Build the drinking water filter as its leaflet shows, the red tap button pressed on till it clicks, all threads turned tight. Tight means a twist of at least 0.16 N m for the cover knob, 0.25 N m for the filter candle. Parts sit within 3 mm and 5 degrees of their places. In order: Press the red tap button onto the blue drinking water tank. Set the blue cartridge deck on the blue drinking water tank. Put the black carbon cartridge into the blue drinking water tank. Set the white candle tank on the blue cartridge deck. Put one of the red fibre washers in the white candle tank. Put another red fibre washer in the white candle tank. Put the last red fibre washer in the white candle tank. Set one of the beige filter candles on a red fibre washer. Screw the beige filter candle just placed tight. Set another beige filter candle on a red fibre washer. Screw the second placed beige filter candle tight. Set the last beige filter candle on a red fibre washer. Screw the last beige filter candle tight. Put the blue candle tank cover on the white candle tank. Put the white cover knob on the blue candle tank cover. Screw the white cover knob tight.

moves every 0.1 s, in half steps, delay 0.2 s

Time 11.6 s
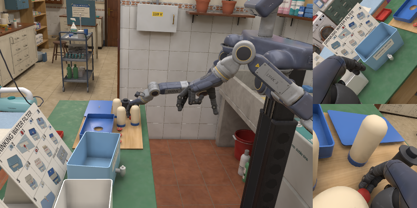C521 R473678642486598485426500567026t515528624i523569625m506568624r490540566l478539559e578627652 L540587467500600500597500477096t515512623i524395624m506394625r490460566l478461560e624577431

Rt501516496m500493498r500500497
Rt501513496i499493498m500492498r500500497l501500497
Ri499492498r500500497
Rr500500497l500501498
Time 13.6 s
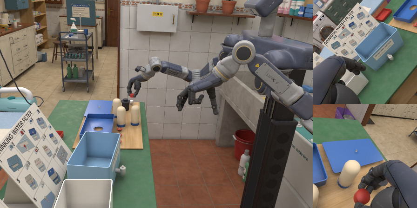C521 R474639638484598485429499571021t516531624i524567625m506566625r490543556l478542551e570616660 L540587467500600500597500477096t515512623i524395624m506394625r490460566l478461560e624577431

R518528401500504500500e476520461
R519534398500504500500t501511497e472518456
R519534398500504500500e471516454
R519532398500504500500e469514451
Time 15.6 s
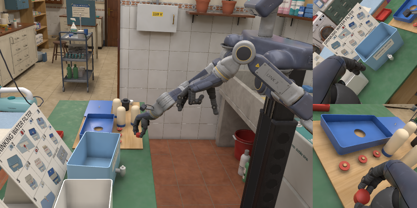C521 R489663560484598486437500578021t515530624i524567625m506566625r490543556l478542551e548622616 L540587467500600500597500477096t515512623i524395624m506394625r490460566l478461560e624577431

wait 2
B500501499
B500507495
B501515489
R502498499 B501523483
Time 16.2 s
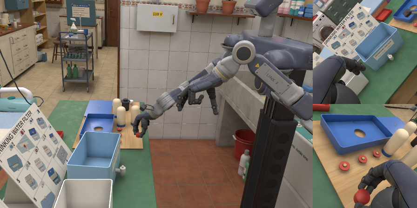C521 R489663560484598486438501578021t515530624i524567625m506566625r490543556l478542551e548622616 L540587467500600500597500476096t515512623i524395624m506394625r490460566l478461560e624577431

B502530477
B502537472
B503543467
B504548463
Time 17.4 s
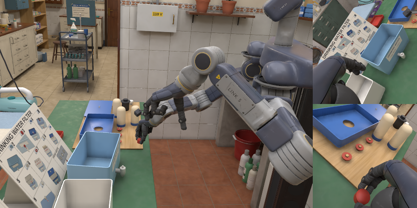C521 R491663544480598492465500594021t515530624i524567625m506566625r490543556l478542551e564622580 L510587439500600500585500447096t515512623i524395624m506394625r490460566l478461560e582577381

B504552460
B503548464
B503542468
B503536472
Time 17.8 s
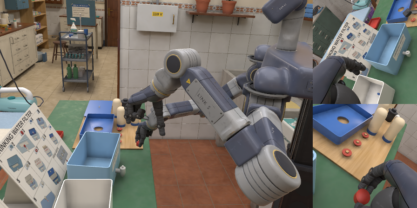C521 R490663538480598495476500597021t515530624i524567625m506566625r490543556l478542551e568622563 L497587431500600500578500438096t515512623i524395624m506394625r490460566l478461560e558577364

B502529477
B501521483
B500513490
B500506496
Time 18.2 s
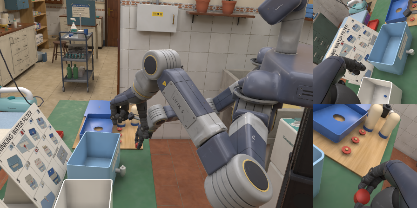C521 R489663534479598497486500599021t515530624i524567625m506566625r490543556l478542551e569622552 L486588427500600500572500430096t515512623i524395624m506394625r490460566l478461560e542577354

hold
hold
hold
hold
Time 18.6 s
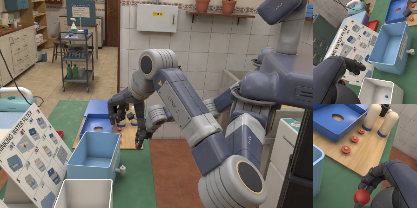C521 R490663533479598497487500599021t515530624i524567625m506566625r490543556l478542551e570622550 L485587427500600500571500430096t515512623i524395624m506394625r490460566l478461560e538577352

hold
hold
hold
hold
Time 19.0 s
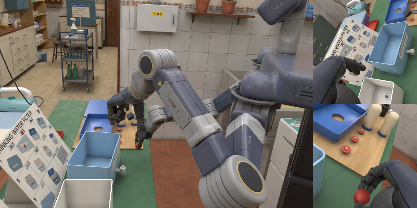C521 R489663533479598497487500599021t515530624i524567625m506566625r490543556l478542551e569622550 L485587426500600500571500430096t515512623i524395624m506394625r490460566l478461560e539577352

R498498489
R492496472500502500500
R483492450500504500500
R475488430500506500500
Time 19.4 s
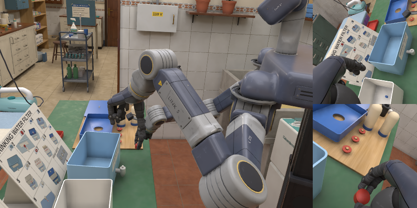C521 R489663531479598497487501599021t515530624i524567625m506566625r490543556l478542551e569622549 L485587427500600500571500430096t515512623i524395624m506394625r490460566l478461560e539577352

R470486418500506500500
R468488414500506500500t500511497m500494498e441466433
R470488418500506500500t500513496i499494498
R472488425500506500500t501515495i499493498m500492497
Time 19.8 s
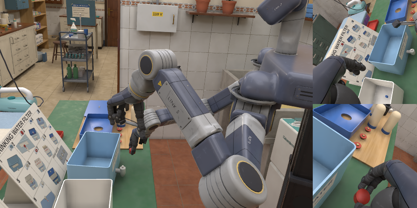C521 R483661518479598498491500600021t515530624i524567625m506566625r490543556l478542551e559619538 L485587426500600500571500430096t515512623i524395624m506394625r490460566l478461560e539577352

R482490445
R490492466
R496496486t501513497i499494499m500493498
Rt500510497i499496499m500494498
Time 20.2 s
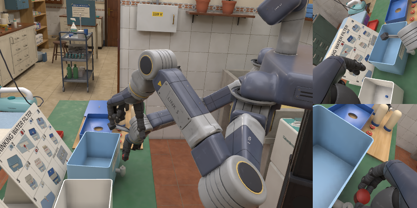C521 R477659501480598499495500600020t515531624i524566625m506566625r490543556l478542551e550612524 L485587426500600500571500430096t515512623i524395624m506394625r490460566l478461560e539577352

Ri499495499
hold
hold
R501506497501502502500
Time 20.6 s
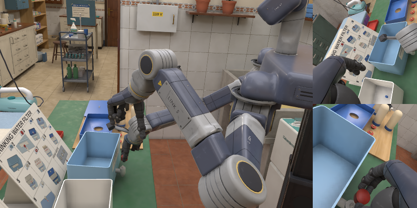C521 R476659500480598499495500600021t515530624i523567625m506566625r490543556l478542551e549611522 L485587427500600500571500430096t515512623i524395624m506394625r490460566l478461560e539577352

R500514496
R499522494
R496526493
R498522497
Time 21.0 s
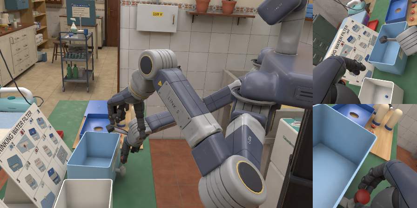C521 R476661499479598499496500600021t515530624i523566625m506566625r490543556l478542551e549611521 L485587426500600500571500430096t515512623i524395624m506394625r490460566l478461560e539577352

R502518499
R503514501
R503510501
hold
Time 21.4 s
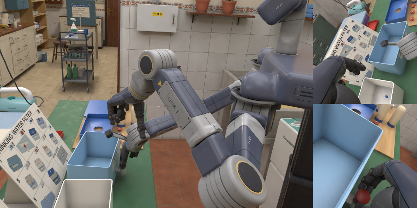C521 R475666498479598499496500600021t515530624i523566625m506566625r490543556l478542551e549612518 L485587426500600500571500430096t515512623i524395624m506394625r490460566l478461560e539577352

hold
hold
R503502501t502515496i499493498m500492497
R503508501t502516495
R504512502t502517495i499492498m500491497
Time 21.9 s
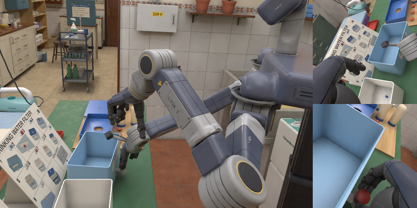C521 R475667498479598499496500600021t515530624i523566625m506566625r490543556l478542551e550612518 L485587426500600500571500430096t515512623i524395624m506394625r490460566l478461560e539577352

R504518502t502519494i499492498m500491497
R503520501t502521493i499490498m499490497
R503520501t502523491i499490497m499489496
R502520503
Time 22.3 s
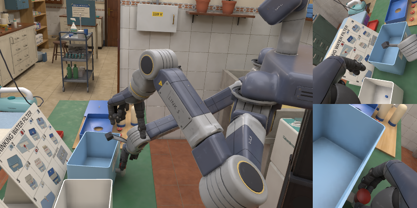C521 R475668498478598500496499600019t516531624i523565625m507565624r490543556l478542551e550612517 L485587426500600500571500430096t515512623i524395624m506394625r490460566l478461560e539577352

hold
Rt502523492i499490497m500490497
hold
R504516502t501522493i499491498m500491498
R504510502t501519494i499493498m500492499
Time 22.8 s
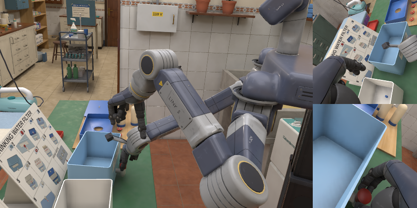C521 R475669498478598500496499600018t516531623i524564625m506565623r490543556l478542551e550612517 L485587426500600500571500430096t515512623i524395624m506394625r490460566l478461560e538577352

R504502502t501518495m500493499
R504494502t501517495i499494498
R504490502t500516495 L503498501
R504490502t500515495
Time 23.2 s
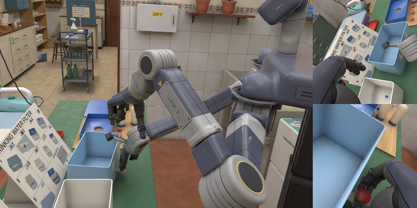C521 R475668498479598499496500600019t516531624i524565625m507565624r490543556l478542551e550612517 L485587426500600500571500430096t515512623i524395624m506394625r490460566l478461560e538577352

R503490501m499493498
hold
Rt501514496
hold
